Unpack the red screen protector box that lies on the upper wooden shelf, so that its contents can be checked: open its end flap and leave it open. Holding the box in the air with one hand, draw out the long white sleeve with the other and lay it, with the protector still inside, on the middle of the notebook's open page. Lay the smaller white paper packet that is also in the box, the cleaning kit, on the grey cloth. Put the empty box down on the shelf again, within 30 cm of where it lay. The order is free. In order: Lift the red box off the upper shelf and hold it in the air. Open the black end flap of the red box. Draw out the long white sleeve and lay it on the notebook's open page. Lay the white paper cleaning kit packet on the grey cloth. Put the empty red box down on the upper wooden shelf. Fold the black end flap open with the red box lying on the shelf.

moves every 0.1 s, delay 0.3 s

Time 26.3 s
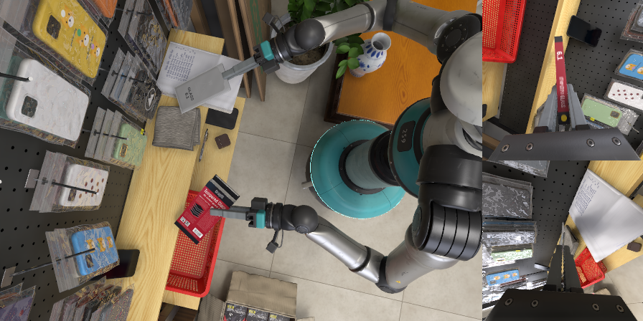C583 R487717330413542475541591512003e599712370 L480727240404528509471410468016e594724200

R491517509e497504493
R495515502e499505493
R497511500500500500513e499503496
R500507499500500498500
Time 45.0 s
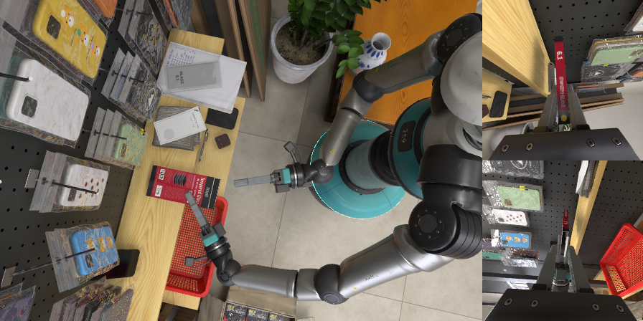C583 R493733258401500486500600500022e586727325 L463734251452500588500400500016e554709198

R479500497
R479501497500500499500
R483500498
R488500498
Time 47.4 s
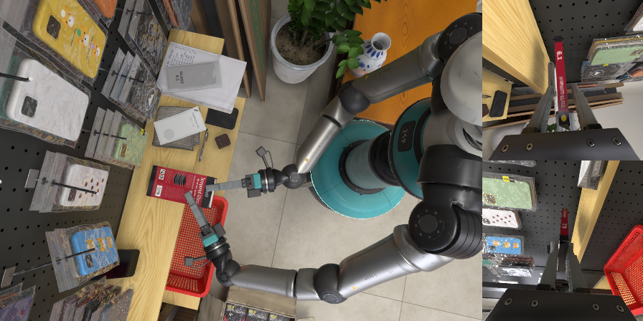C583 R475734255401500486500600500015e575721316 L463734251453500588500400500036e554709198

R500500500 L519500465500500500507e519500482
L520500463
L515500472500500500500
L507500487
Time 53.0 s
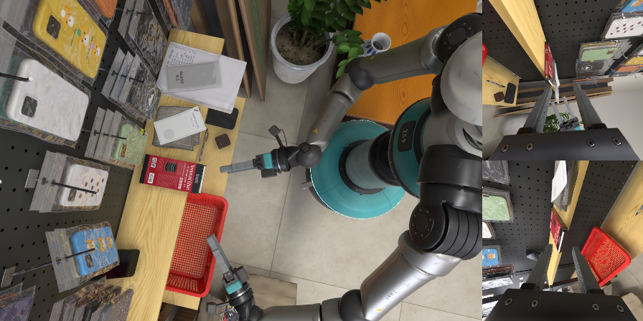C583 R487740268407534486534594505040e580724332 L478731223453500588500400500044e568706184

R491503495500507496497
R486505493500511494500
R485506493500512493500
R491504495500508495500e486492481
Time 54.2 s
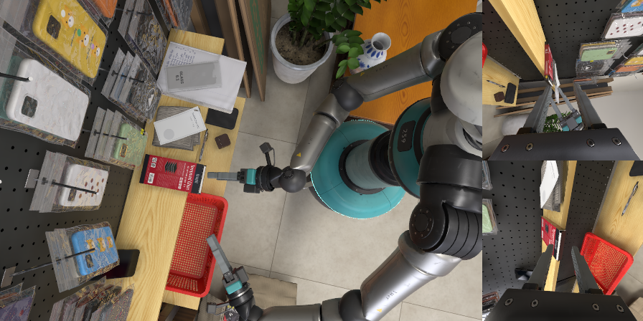C583 R478743263413548508548588494037e568717314 L478731223453500588500400500044e568706184

R496503500500503498500e485485499
R489507498500506496500e488485484
R488506497500505496500
R492505499
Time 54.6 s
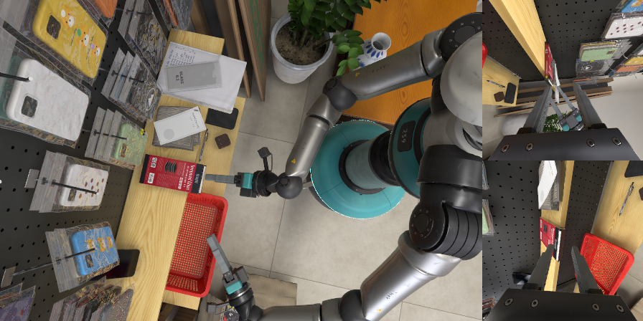C583 R477744263414549511549587493037e562711315 L478731223453500588500400500044e568706184

R496504501
hold
R499500500
hold
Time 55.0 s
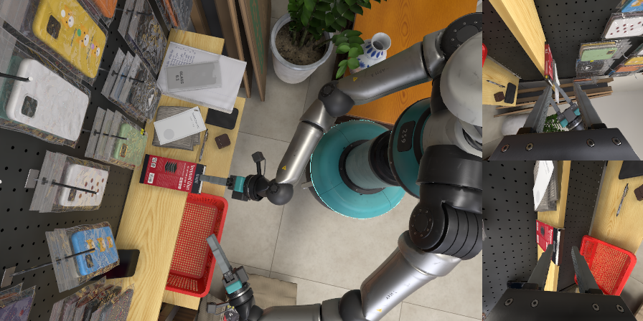C583 R473746262417553516552585490037e558706309 L478731223453500588500400500044e568706184

hold
R500502500
R500506500e499498499
R501508500e498497499
R501507500500501500500e498497499
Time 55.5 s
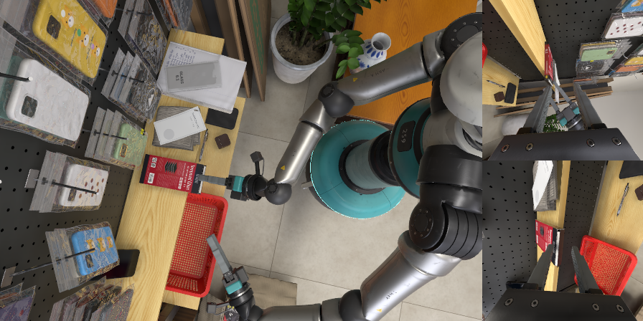C583 R473747262417553516552585490037e558706309 L478731223453500588500400500044e568706184

R502507500e499499499
R503506499
R503505499
R503505499
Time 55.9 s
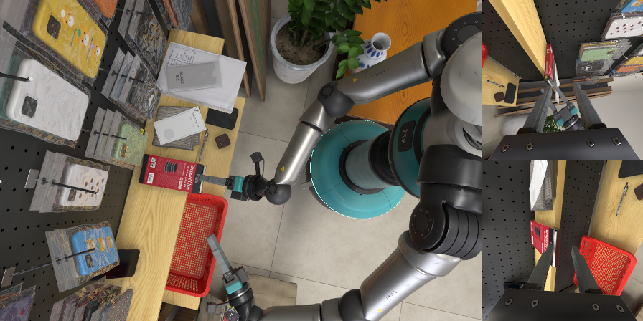C583 R473749262417553517552585490037e558705309 L478731223453500588500400500044e568706184

R502505500
R501504500
R501503500e498498501
R501501499e498497501
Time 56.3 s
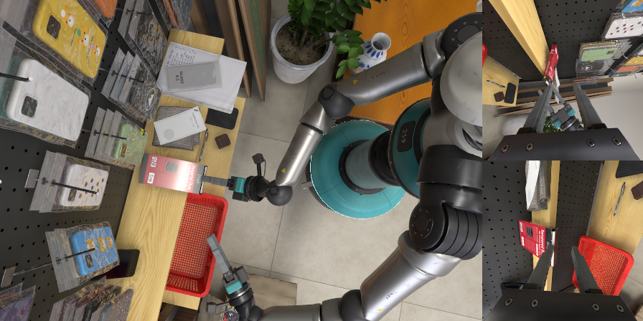C583 R474752262417553517552585490037e558706308 L478731223453500588500400500044e568706184

hold
hold
R500500500
hold
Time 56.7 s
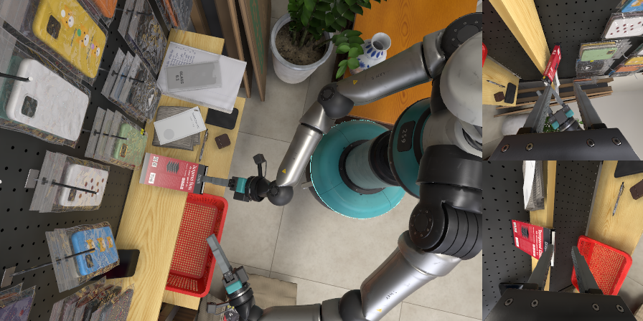C583 R474753262417553517552585490037e558706308 L478731223453500588500400500044e568706184

L497500505499499499500
L491499513498499498500
L485499522496499498500
L479498530494498497500
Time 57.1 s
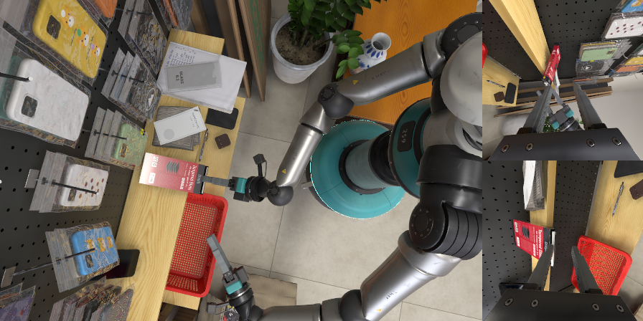C583 R474753262417553517552585490037e558706308 L478731223453500588500400500044e568706184

L476497534493498496500
L475497535493498496500
L475497536493497496500e478485501
L475497536493497496500e472473498
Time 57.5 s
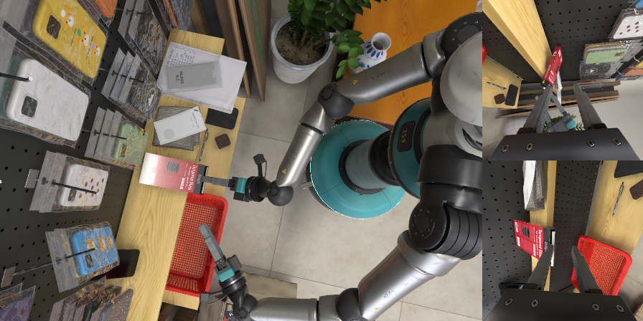C583 R474753262417553517552585490037e558706308 L472731232451507587496400506044e566706185

L476498533493497496500e469472502
L478500532494498497500e470476508
L481504529496498498500e475486514
L484507525497499499500
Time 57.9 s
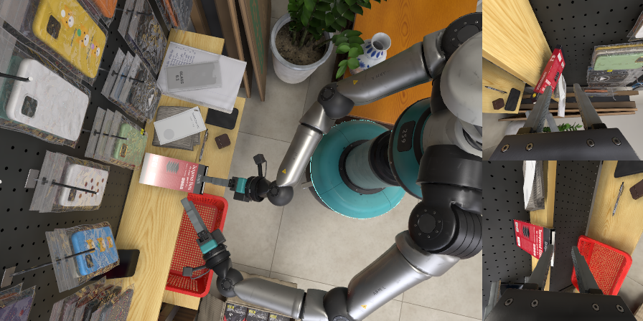C583 R474753262417553517552585490037e558706308 L461729248449519584490402516044e555699187

L490509519
L495510510
L498511503
L499511501
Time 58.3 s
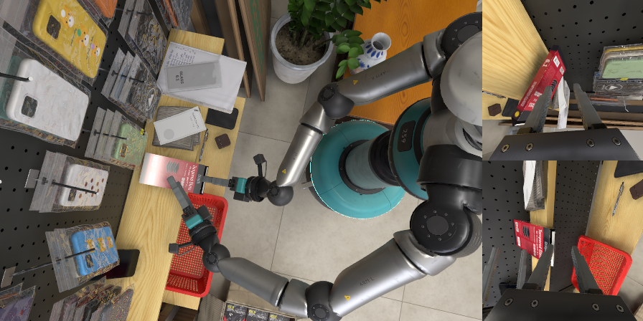C583 R474753262417553517552585490037e558705308 L452731261448526581486403522044e544693193

L500512501500500499500
L501511501
L500506500
hold
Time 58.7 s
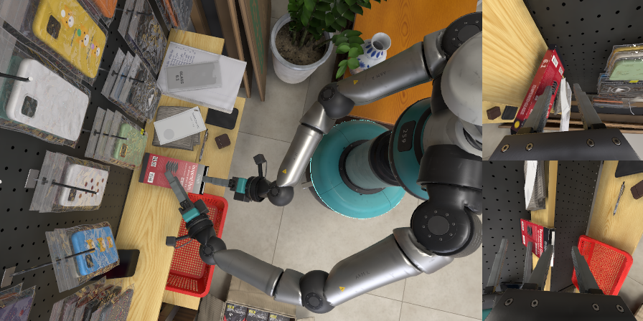C583 R474752262417552517551585490038e558705308 L450734264447525581487403522043e542696197

hold
R500499501
R502496500 L501503500
R506492499 L501500499
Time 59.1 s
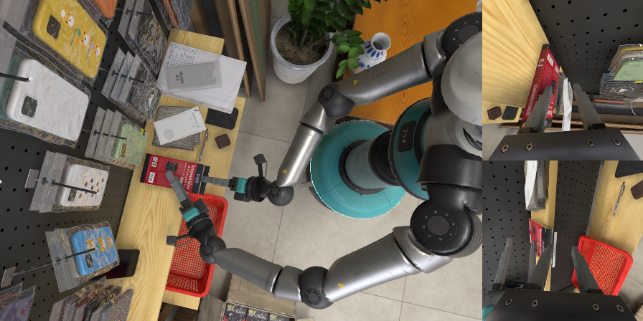C583 R475752262417552517551585490037e558705308 L450736264447525581487403521043e542697199

R511490498 L503496497
R518489496 L508489488
R524488494 L514483477
R526487494500500500500 L520483468
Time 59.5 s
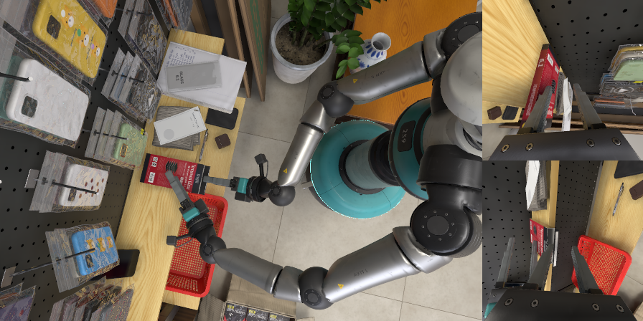C583 R476751262417553517552585490037e558706310 L450736264448526581486403522044e542697198

R524488496 L524485462
R518491496 L525488461
R512495497 L523492463
R506498499 L519495470
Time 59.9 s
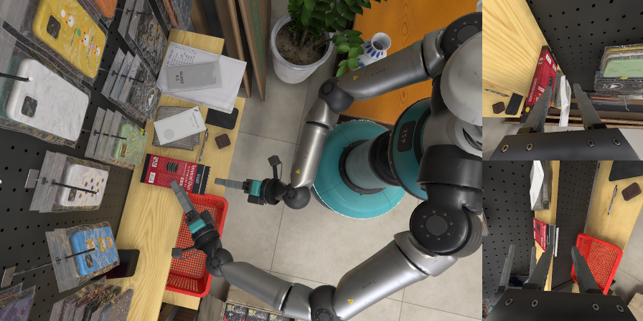C583 R486745260417553517552585490037e559708313 L456730255447526581486404522044e548692187

L515497477
L508498488
hold
hold
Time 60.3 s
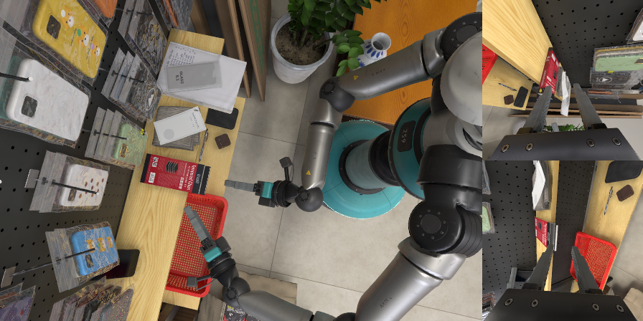C583 R491742258417553516552585490037e560709313 L466727239447526581486404522044e559686176

hold
hold
hold
hold
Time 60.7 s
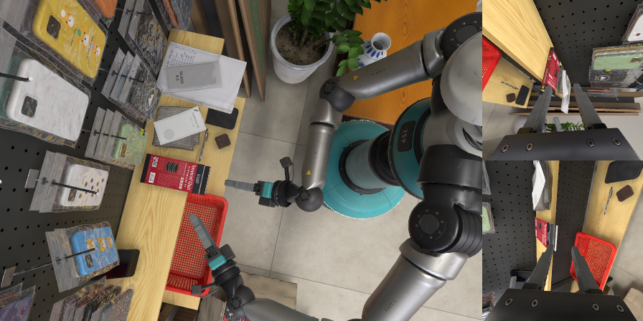C583 R491743259417553517552585490037e560709313 L468726236448526581486403522044e561685174

hold
hold
hold
hold
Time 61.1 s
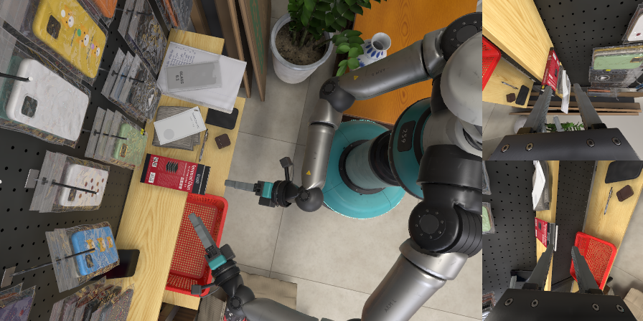C583 R491743259417553517552585490037e560709313 L468726236448526581486403522044e561685174

hold
hold
hold
hold
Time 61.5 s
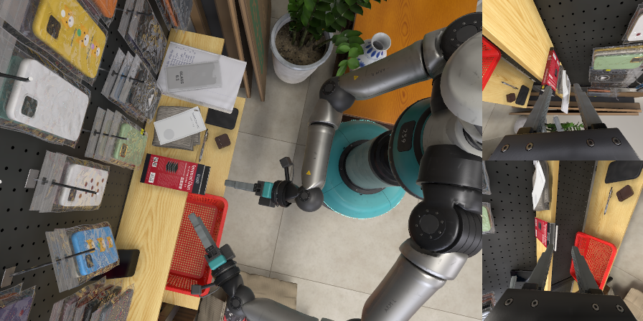C583 R491743259417553517552585490037e560709313 L468726236448526581486403522044e561685174

done
